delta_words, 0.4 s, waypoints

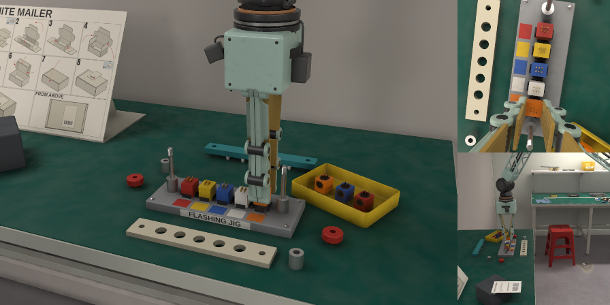R 50 356 655, 0 100 0, 36 0 93, 24. Camera 416, 0 42 91, 100 1 0

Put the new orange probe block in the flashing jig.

R down 10 close 4
